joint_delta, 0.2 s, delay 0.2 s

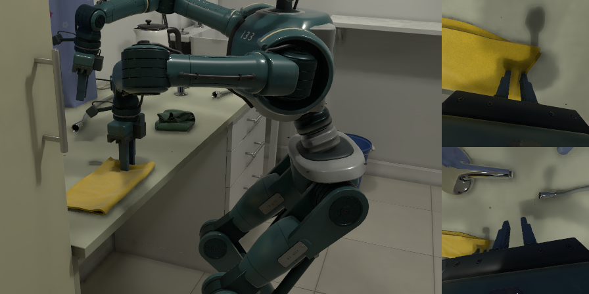R joints 109 28 -108 87 99 -77 56, 543 -129 892, 18 0 -98, 0 -100 0, 24. L joints 97 23 -111 106 -89 71 -121, 407 59 767, 1 0 -100, -38 -92 -1, 21. Torso joints 268. Base. Camera 285 1264 1299, -8 -92 -37, -100 8 3

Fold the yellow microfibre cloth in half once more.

R500499500498501499499500 L495513496496501498482486
